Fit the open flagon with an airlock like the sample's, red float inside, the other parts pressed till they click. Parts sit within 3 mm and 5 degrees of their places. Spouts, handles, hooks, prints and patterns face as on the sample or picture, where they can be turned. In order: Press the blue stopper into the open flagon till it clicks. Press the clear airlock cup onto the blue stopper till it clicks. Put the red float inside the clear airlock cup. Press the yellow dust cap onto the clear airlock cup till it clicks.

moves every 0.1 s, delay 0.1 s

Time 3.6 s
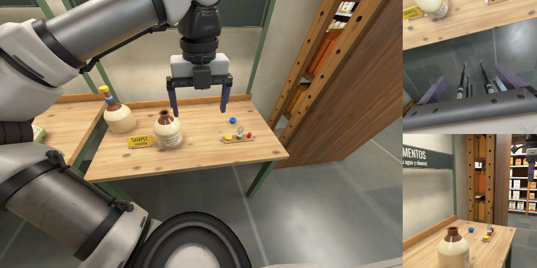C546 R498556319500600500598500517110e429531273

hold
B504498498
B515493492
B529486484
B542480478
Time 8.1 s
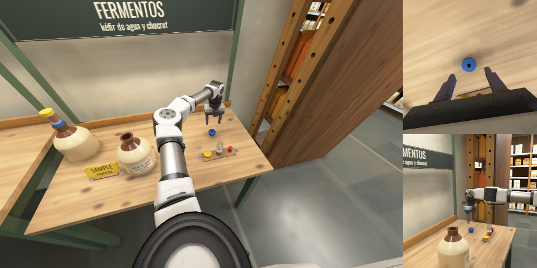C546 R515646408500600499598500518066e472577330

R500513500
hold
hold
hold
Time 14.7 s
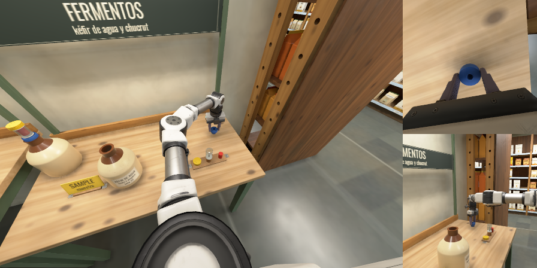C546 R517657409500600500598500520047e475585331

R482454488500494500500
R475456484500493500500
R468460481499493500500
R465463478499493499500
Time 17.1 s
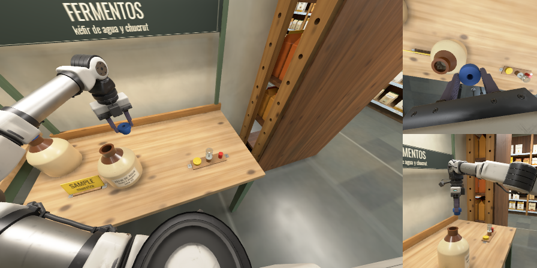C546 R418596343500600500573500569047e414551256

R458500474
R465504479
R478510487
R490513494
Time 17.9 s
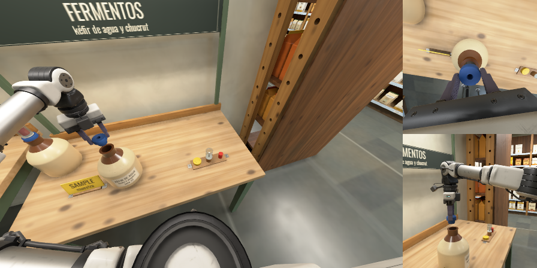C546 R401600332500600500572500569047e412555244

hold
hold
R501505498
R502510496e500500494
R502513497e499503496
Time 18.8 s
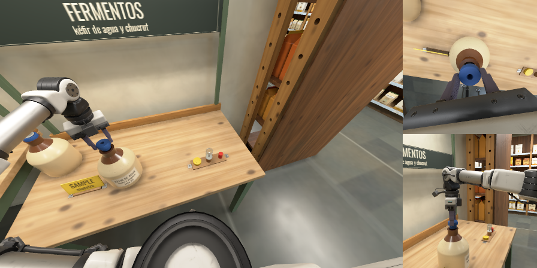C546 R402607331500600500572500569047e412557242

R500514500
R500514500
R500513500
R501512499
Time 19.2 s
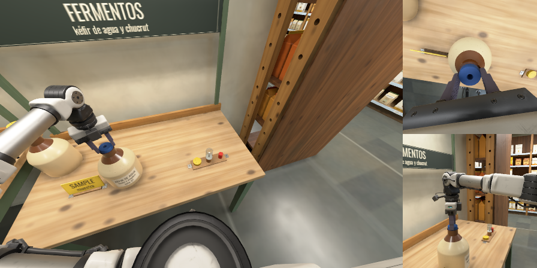C546 R401612331500600500572500569047e411560242

hold
hold
R501506499
R501502499499500499510
R501501499499500499509
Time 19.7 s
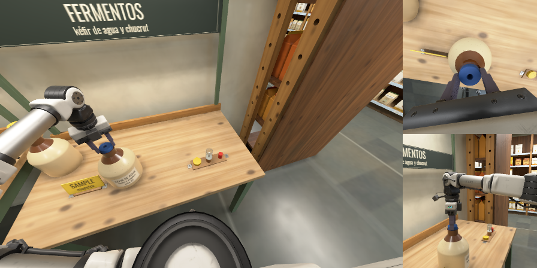C546 R401612331499600501572500569047e411560242

hold
hold
hold
hold
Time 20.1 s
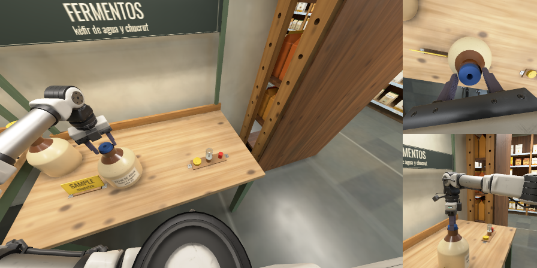C546 R402612331500600500572500569057e411560242

hold
hold
R500492501
R502484501
R510480502
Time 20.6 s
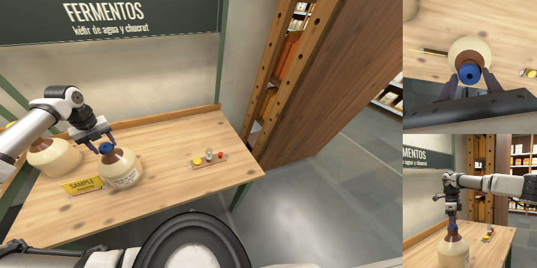C546 R402611331500600500572500569056e411560242

R520482503
R534487507
R545493509
R551498510
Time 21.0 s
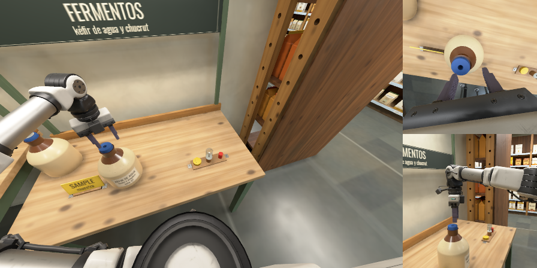C546 R413604333500600500572500569056e413555245

R553501511
R553503511
R553505510
R553506510
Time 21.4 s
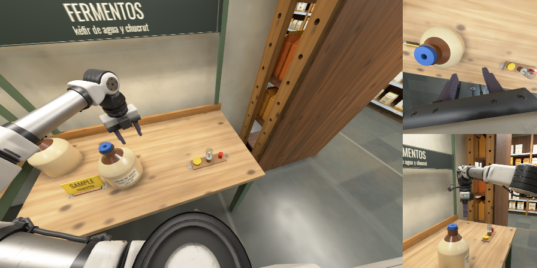C546 R432604338500600500572500569056e413553251

R552507510
R552508510e509494529
R552510510e511494532
R552511511
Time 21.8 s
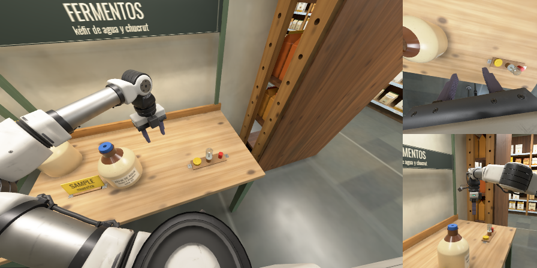C546 R457607344500600500572500569056e417550266

R551512511
R550513510
R550515510
R550517510
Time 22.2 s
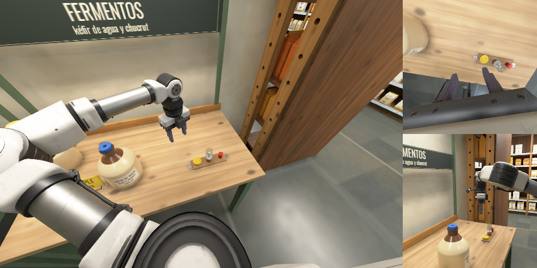C546 R476611349500600500572500569056e421550277

R549519510
R547523509
R544527509
R537532508
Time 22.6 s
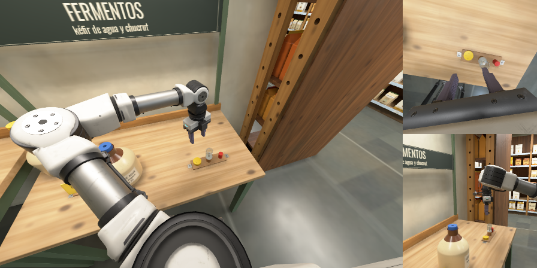C546 R497620353500600500572500569056e430552294

R529535506
R516531503
R506522501
R501511500
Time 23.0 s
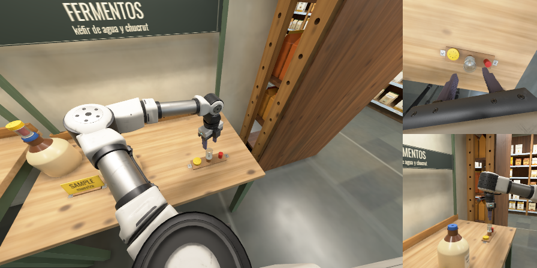C546 R509635356500600500572500569056e437560306

hold
hold
R499500500
hold
hold
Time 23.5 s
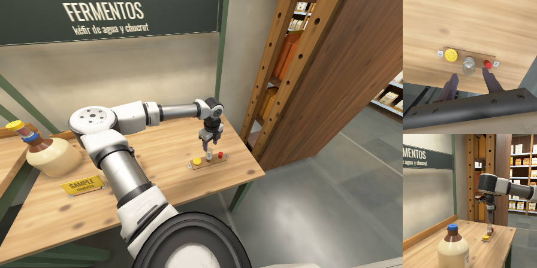C546 R509637356500600500572500569056e437560306

hold
R499509499
R498519498
R498527498
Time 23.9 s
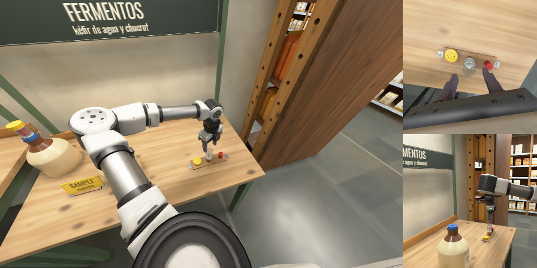C546 R509639356500600500572500569056e437561306

R499530499
R500525500
R501518500
R500509500
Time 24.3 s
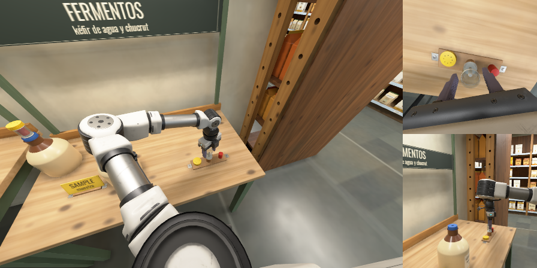C546 R509650356500600500572500569056e437566307

R500503500
hold
R500500500500500500471
hold
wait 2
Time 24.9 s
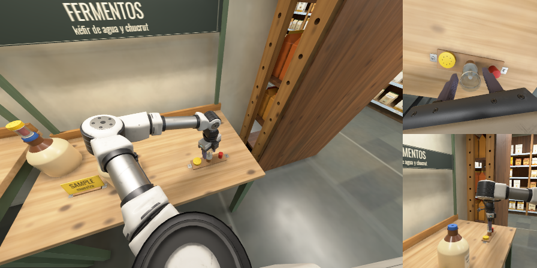C546 R509652356500600500572500569056e437568308

hold
hold
hold
hold
R500492500
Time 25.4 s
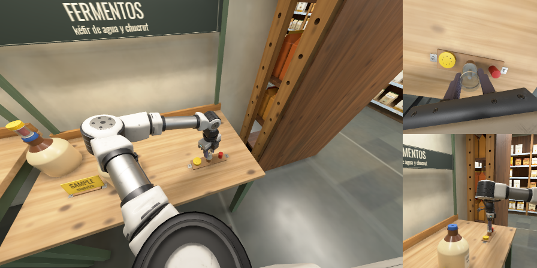C546 R509652356500600500572500569037e437568308

R500483500
R500473500
R498467500
R492458499
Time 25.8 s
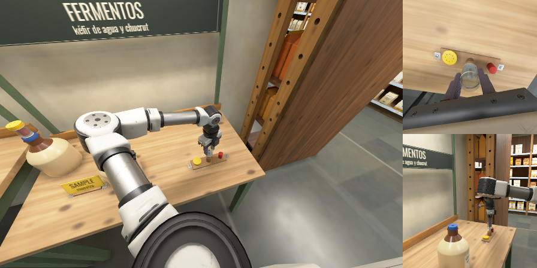C546 R508641356500600500572500569037e436562306

R483452497
R474452495
R468457494
R463461493
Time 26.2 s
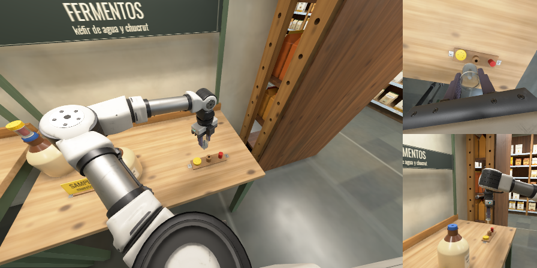C546 R500624354500600501572500569037e432555299

R459464492
R456468491e478503467
R453471491e478509467
R452474491
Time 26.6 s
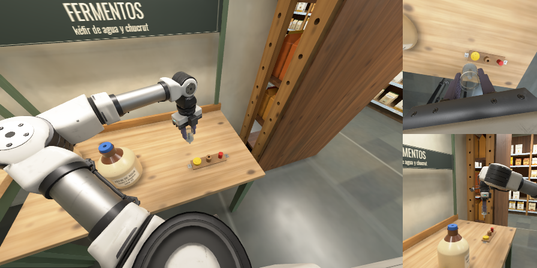C546 R480607349500600500572499569037e422552280

R451475491
R450477490
R449479490
R449481490
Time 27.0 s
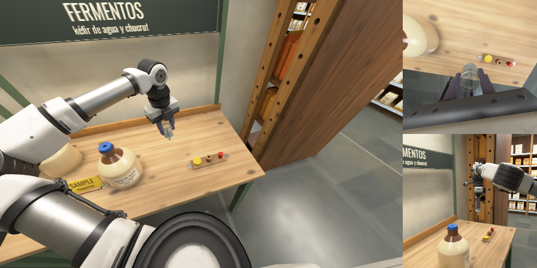C546 R459597344500600500572499569037e416551266

R448482490e496491470
R448483490e498490472
R447484490
R447487490
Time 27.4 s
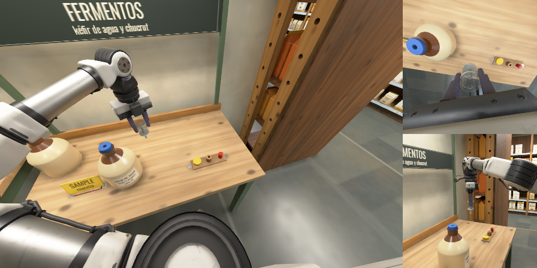C546 R439591340500600500572500569037e415549256

R446489490
R446490490
R446493490
R450499490
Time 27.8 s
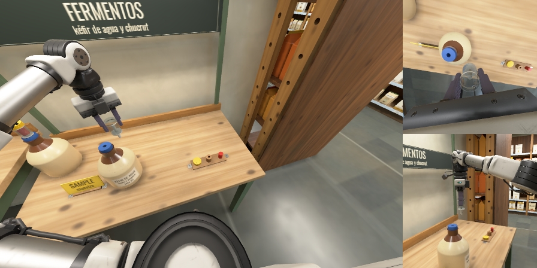C546 R417586334501600500572499569037e414550248

R458504492
R474510495
R489514498
R498511500500500501500
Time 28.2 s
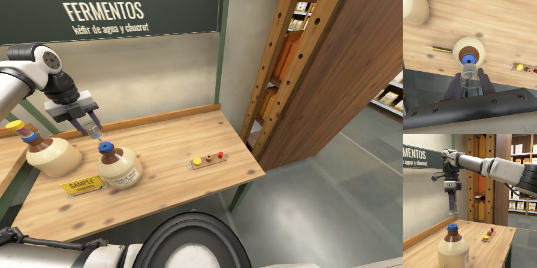C546 R402589331501600500572499569037e413553245

R500504500
hold
hold
hold
R500507501
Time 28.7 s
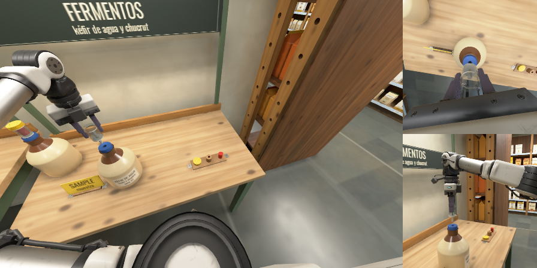C546 R402590331500600500572500569037e413554244

R499514501
R499519500
R500519500
R500517500
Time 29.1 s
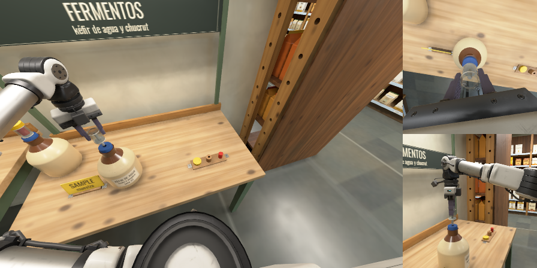C546 R401595331500600500572500569037e412557244

R500513500
R500512500
R500512500
R500512500
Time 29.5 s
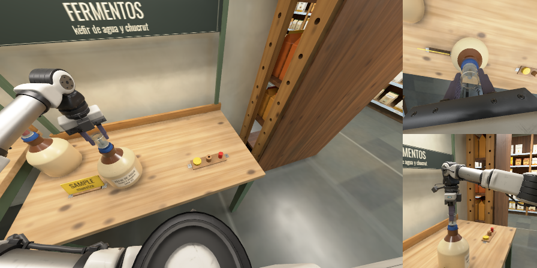C546 R401602331500600500572500569037e411560243

R500513499
R500514500
hold
R500514500
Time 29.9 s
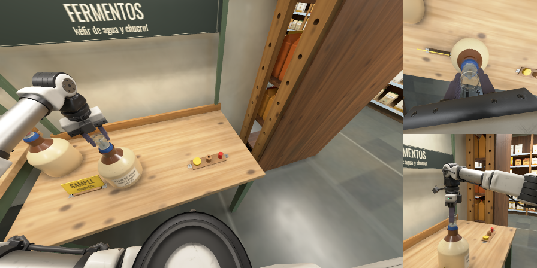C546 R401603332499600501572500569037e411561244

hold
R500513500
R500509500
R500505500499500499510
R500504500499500499509
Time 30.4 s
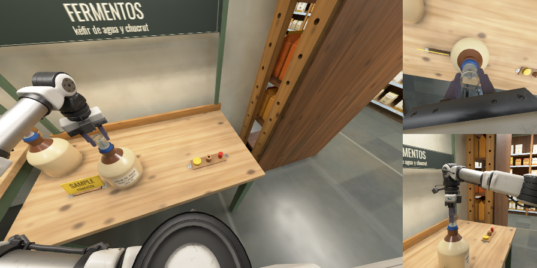C546 R401603331500600500572500569037e411560244

R500504500500500500500
hold
hold
hold
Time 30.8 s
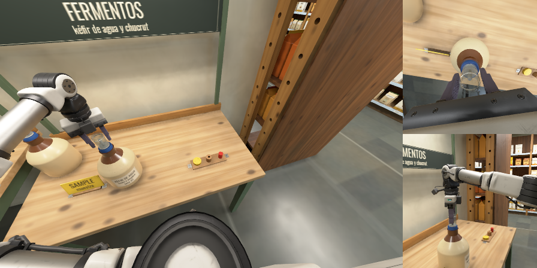C546 R401604331500600500572500569046e411561243

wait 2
R500492500500500500496
R500482500
R501472500
R503468501
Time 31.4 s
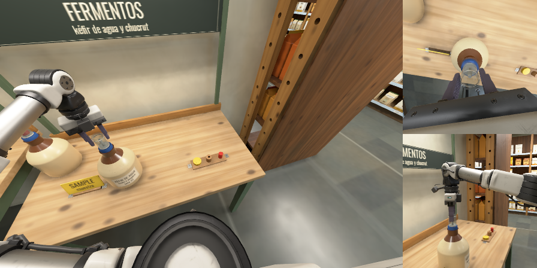C546 R401599331500600500572500569042e412557244

R515475503e505482505
R528486506
R542495509
R550501511
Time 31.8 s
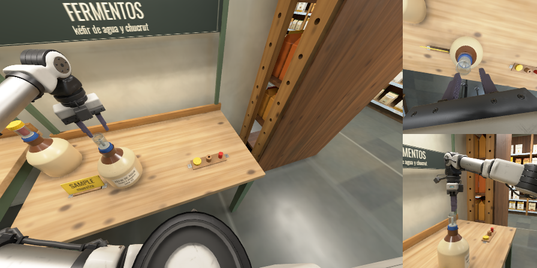C546 R407590332500600500572500569042e413552245

R553506511
R554508511
R553510511
R553511512
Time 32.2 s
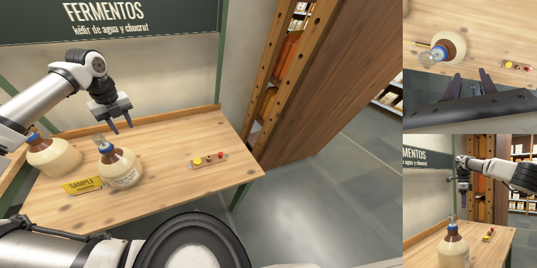C546 R429591338500600500572500569042e414551251

R553513511
R553514511
R552514511
R551515511e511496531
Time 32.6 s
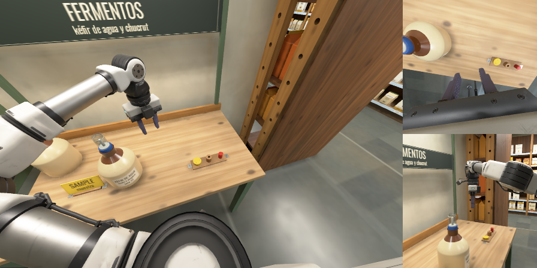C546 R452597343499600500572500569042e416550262

R551517511
R551518510
R550519511
R549520511
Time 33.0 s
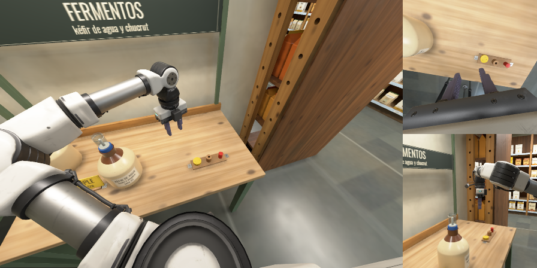C546 R476605350499600500572500569042e422549280

R549522510
R549524510
R547526510
R546527510
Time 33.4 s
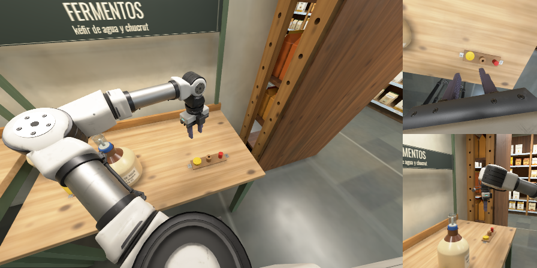C546 R494613354499600500572500569042e429551293

R544530510500500499500
R542533509
R539537508
R535540507
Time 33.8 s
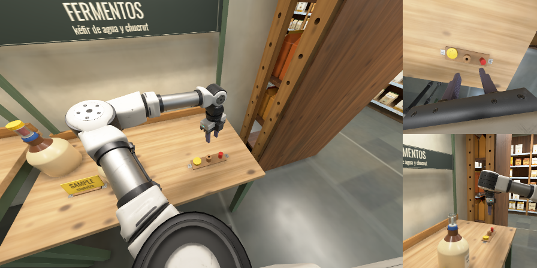C546 R513626359500600500572500569042e440557308

R527544506
R518544504
R509536502
R503524501
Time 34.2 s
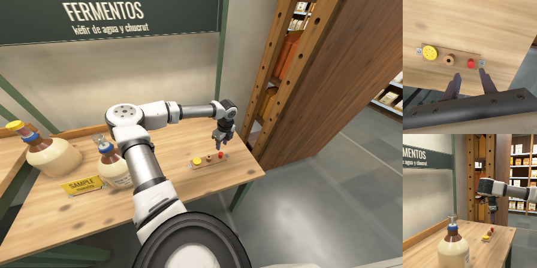C546 R525646362500600500572500569042e450568318

R501512500
hold
hold
hold
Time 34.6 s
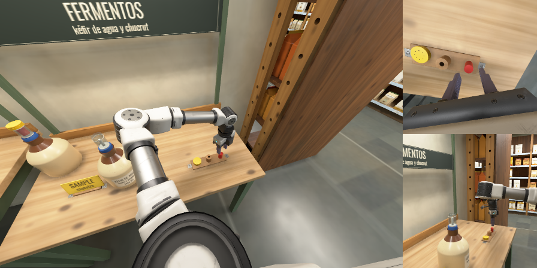C546 R526651362500600500572500569042e450570319

hold
R498509499
R497517499
R498519499
R500515500
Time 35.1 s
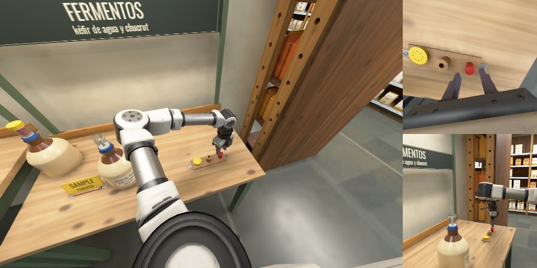C546 R525654362500600500572500569042e450572319

R500508500
hold
R500500500
R500500500500500500478
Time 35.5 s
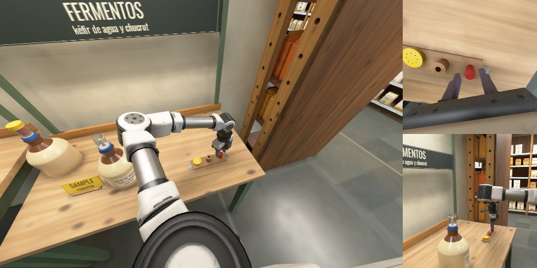C546 R525658362500600500572500569042e450574319

hold
hold
hold
hold
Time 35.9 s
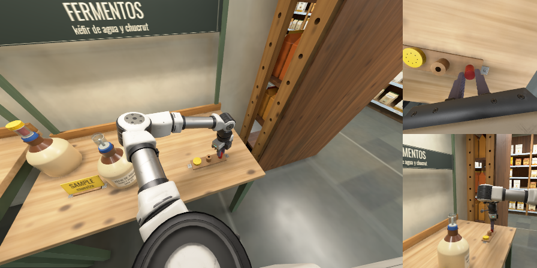C546 R525658362500600500572500569023e450574319

hold
R500500500500500500495
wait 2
R500492500
R499482500
R496468499
R492457498
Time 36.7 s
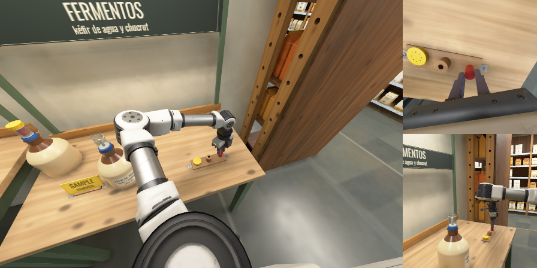C546 R525653362500600500572500569023e450572319

R485452497
R478452496
R472455494
R468457493
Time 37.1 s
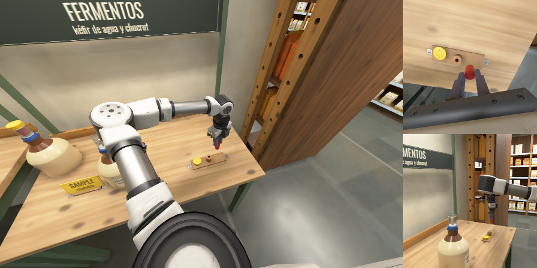C546 R518633360500600501572499569023e444561313

R465460493
R462463492
R460466491
R458468491
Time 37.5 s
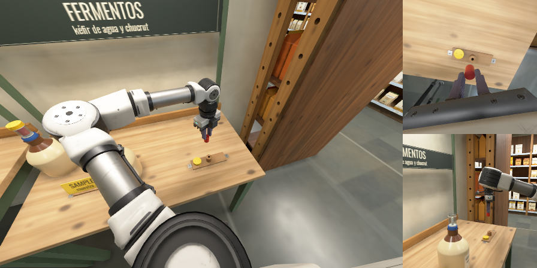C546 R502616356500600500572499569023e434553300

R456470491
R455472491
R455473491
R454474490
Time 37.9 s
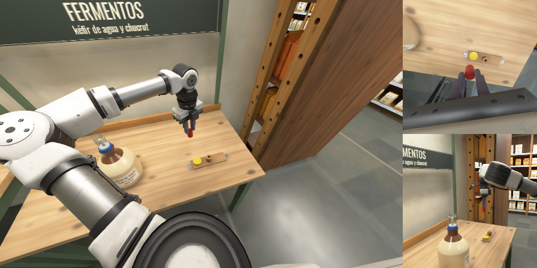C546 R484603351500600500572499569023e425548285

R453476490
R452478490
R451479490
R451479490
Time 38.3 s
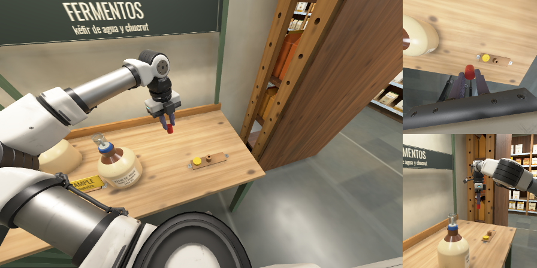C546 R461592346501600500572499569023e418547267

R451481490e494496473
R450482490
R450483490
R450484489
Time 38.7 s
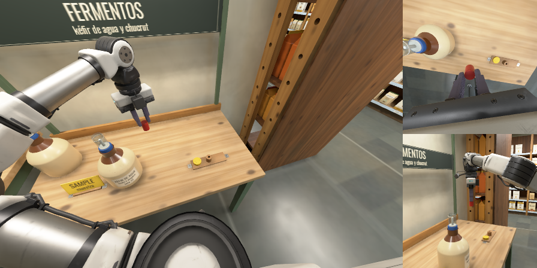C546 R442585341501600500572499569023e417547259

R449485489
R448487489500500501500
R448489490
R449491490
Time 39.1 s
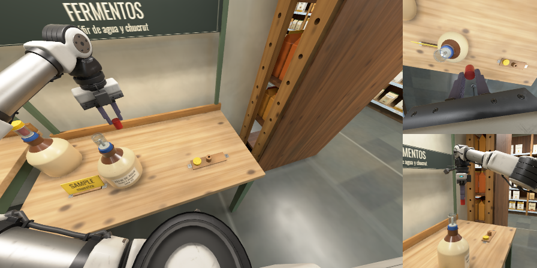C546 R418579335501600500572499569023e415548250

R453496490
R461502491
R476509495
R490513498
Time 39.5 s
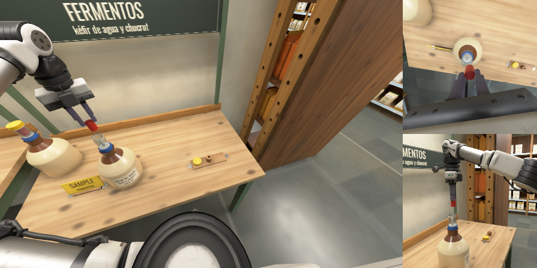C546 R403578331501600500572499569023e414549247

R498510500
hold
R500500500
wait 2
R501507500
